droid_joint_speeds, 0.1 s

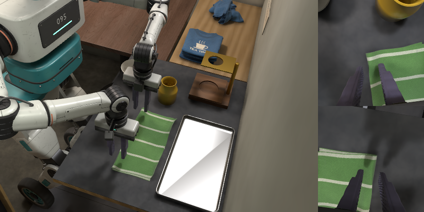R joints 98 39 -108 101 -87 76 -38, 466 -181 53, 1 0 -100, -99 -15 -1, 32. L joints 85 21 -92 98 85 -87 -5, 434 47 54, 1 0 -100, 99 13 1, 32. Torso joints 287. Base. Camera 808 -726 969, -25 64 -72, 90 44 8

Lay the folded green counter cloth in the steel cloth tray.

[0.00, 0.04, -0.01, 0.06, -0.02, -0.01, 0.02, 0.75, 0.00, -0.01, 0.00, 0.04, 0.00, -0.01, 0.05, 0.75, 0.000, 0.000, 0.000, 0.00]
